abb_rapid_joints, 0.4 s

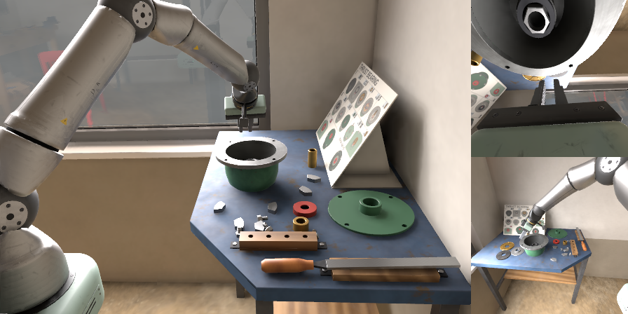R joints 38 43 2 82 41 35 -72, 649 -348 145, 57 6 -82, -10 100 0, 17. Torso joints 520. Camera -461 -428 553, 91 9 -41, 8 -100 -5
MoveAbsJ [38.1,42.7,1.9,82.4,40.6,34.6,-72.5], vmax, fine, tool0;
g_MoveTo 16.6;
Set_torso [519.8];

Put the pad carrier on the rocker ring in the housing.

MoveAbsJ [15.1,53.9,-22.8,65.5,34.5,29.3,-25.5], vmax, fine, tool0;
g_MoveTo 0.0;
